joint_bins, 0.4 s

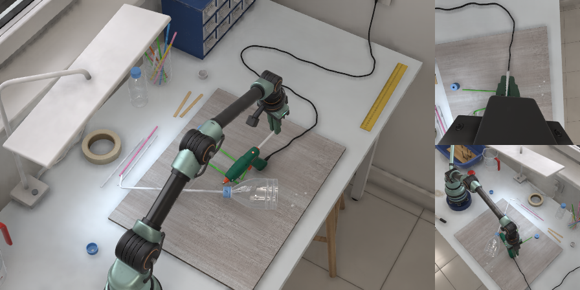R joints 48 55 50 63 11, 409 -455 144, 14 -16 -98, -85 -52 -4, 5. Camera -778 -24 1673, 60 -14 -79, -22 -98 0

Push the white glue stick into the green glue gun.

128 119 145 120 130 0
